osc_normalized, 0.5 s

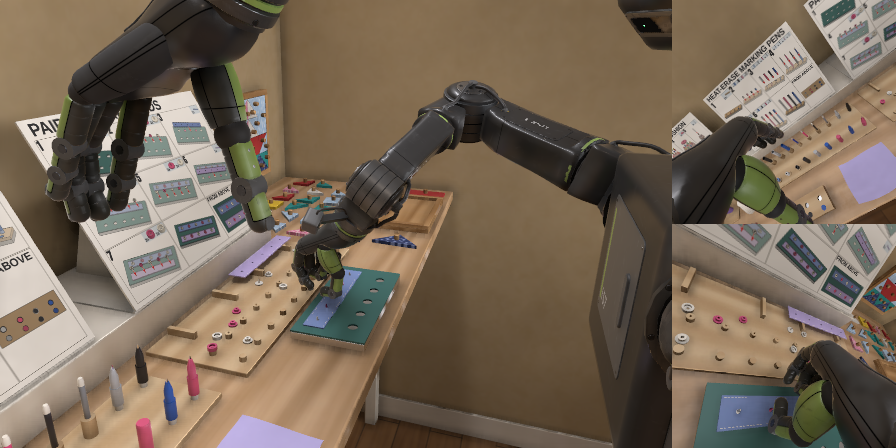R 495 -142 36, -1 0 -100, 90 -44 -1, 9, tips 17 30 107, 18 64 108, 6 44 75, -10 40 66, -21 39 60. L 424 286 327, 0 0 -100, -100 0 0, 96, tips 15 12 123, 21 -106 124, 4 -106 125, -13 -107 122, -28 -104 102. Base. Camera 214 566 435, 31 -89 -34, -94 -33 0

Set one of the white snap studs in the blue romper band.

[0.101, 0.199, -0.002, -0.013, -0.001, -0.519, 0.84, -0.002, 0.025, -0.008, 0.001, -0.012, -0.008, 0.000, 0.000, -0.007, -0.001, 0.000, -0.002, 0.002, 0.006, -0.004, 0.000, 0.000, 0.000, 0.000, 0.000, 0.000, -1.00, 0.000, 0.000, 0.000, 0.000, 0.000, 0.000, 0.000, 0.000, 0.000, 0.000, 0.000, 0.000, 0.000, 0.000, 0.000, 0.000, 0.000, 0.000]
